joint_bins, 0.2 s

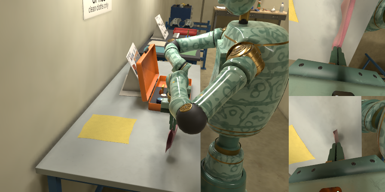R joints 77 10 -99 118 -143 105 -13, 272 14 145, 1 1 -100, -100 0 -1, 2. L joints 54 54 -76 140 101 -117 31, 273 195 145, 0 0 -100, -100 0 0, 2. Torso joints 429. Base. Camera 225 1215 726, 16 -90 -40, -98 -19 5

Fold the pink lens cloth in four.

130 145 125 143 127 125 127 0 134 108 118 125 130 120 151 0 128 128 128 128
